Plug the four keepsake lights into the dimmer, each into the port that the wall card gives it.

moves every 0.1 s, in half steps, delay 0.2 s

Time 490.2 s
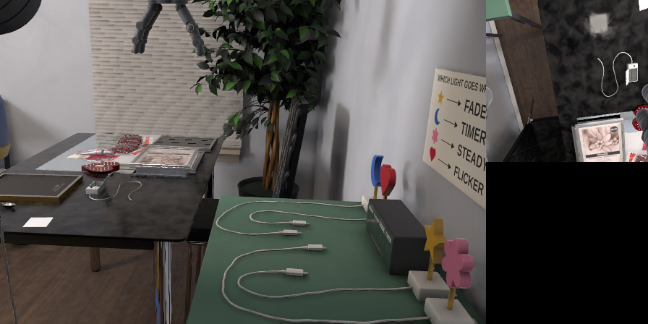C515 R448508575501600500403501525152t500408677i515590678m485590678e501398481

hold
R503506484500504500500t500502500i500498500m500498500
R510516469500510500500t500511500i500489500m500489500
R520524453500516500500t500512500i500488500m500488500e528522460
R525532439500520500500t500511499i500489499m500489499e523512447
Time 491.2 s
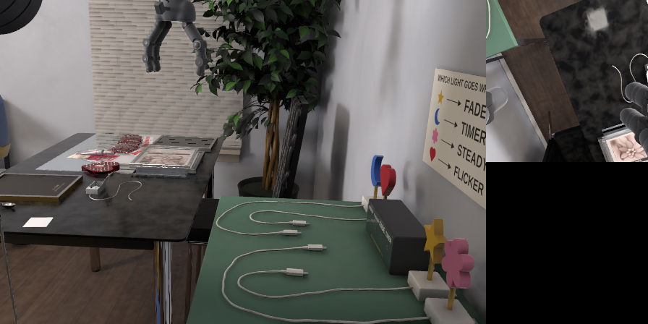C515 R457521554500600501412500547122t500425677i515570678m485570678e509404466

R538546420500528500500t500508500i500488500m500488500
R540544418500528500500t500508500i500488500m500488500
R540542422498528498500t500509500i500488498m500488498
R535534438498522498500t500509500i500488493m500488493
R528526452498516498500t500510500i500488487m500488487
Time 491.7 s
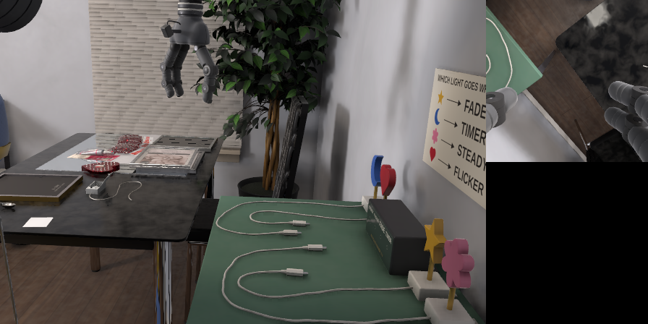C515 R468534532499600501428499569093t500436677i515552678m485552678e521422443

R524520459498516498500t500510500i500487484m500487484
R522518461498514498500t500510499i500489489m500489489e512560453
R520516467498512496500t500512491i500490494m500489494e504532462
R519512471498510496500t500512486i500491498m500491498e500518464
R517512473498510498500t500512484i500494500m500494500e500516460
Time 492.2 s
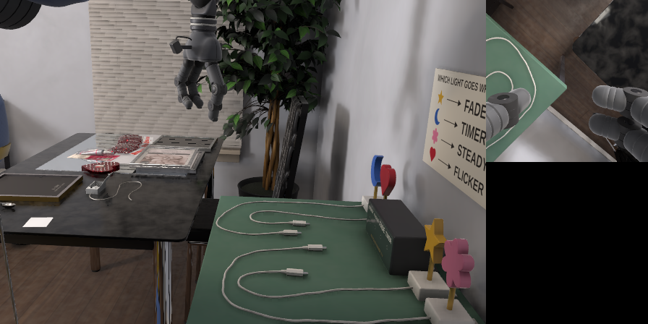C515 R477542519499600501440499580059t500451676i515532661m485532661e528443426

R517512473500510500500t500511489i500495500m500495500e496516458
R517512473500510498500t500508495i500497500e494510460
R521514471500510498500t500507499e486490461
R522516467498512500500t500505500e478458453
R526516465500514500500t500506500i500499500e466434454
